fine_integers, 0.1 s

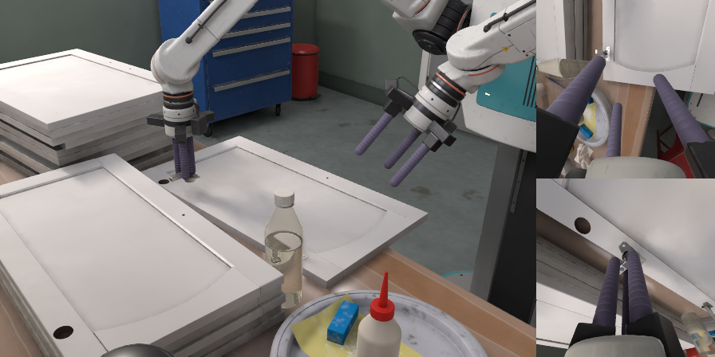R 653 -461 72, -1 1 -100, -100 3 1, 16. L 467 -68 176, 45 -35 -82, -88 -33 -34, 81. Camera 1198 503 610, -56 -69 -45, -77 63 -1
65260,-46135,7156,21876,-22503,-163,1562,46746,-6829,17620,23804,-18101,9430,8105

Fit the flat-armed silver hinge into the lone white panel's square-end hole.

66843,-49748,6889,22767,-21651,-64,25,46749,-6815,17598,23801,-18092,9430,8105
